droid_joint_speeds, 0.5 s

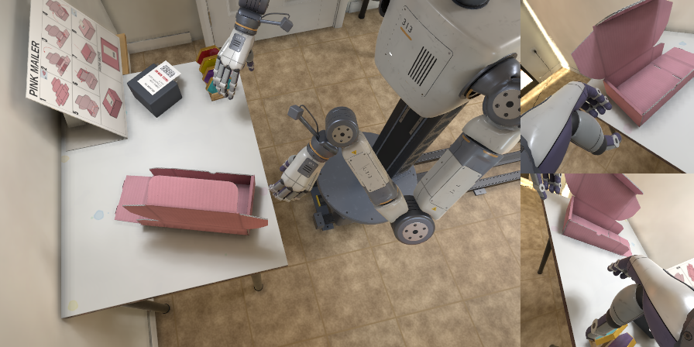R joints 63 78 -62 129 71 -56 24, 469 -250 952, 6 4 -100, 87 50 7, 96, tips 15 -12 123, 21 106 124, 4 106 125, -13 106 121, -28 104 102. L joints 37 15 -44 123 4 -111 91, 517 49 921, 24 -37 -90, -81 -58 3, 43, tips 15 -17 124, 21 -76 126, 4 -75 125, -12 -76 122, -28 -78 110. Torso joints 646. Camera 717 343 1761, -18 -36 -92, -87 49 -2

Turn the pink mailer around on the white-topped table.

[0.00, 0.00, 0.00, 0.00, 0.00, 0.00, 0.00, 0.00, 0.000, 0.000, 0.000, 0.000, 0.000, 0.000, 0.000, 0.000, 0.000, 0.000, 0.000, 0.000, 0.000, 0.000, 0.000, 0.72, 0.06, -0.68, -0.39, 0.57, -0.08, 0.52, 0.55, 0.000, 0.000, 0.000, 0.000, 0.000, 0.000, 0.000, 0.000, 0.000, 0.000, 0.000, 0.000, 0.000, 0.000, 0.000, 0.000]
